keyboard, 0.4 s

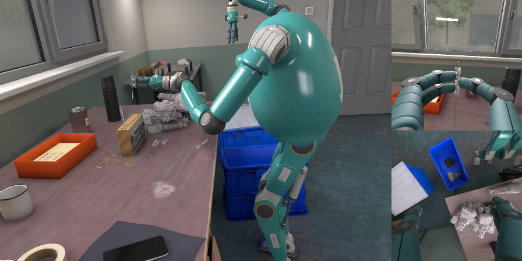R 209 132 1800, 0 100 0, -33 0 -95, 126, tips 0 -75 146, 12 74 147, -12 74 147. L -308 235 1334, -99 -12 10, 10 0 99, 3, tips 0 11 129, 12 -9 130, -12 -9 130. Base. Camera 1273, -3 35 94, 100 8 0

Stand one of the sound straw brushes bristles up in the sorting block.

L> a1 f9 x3
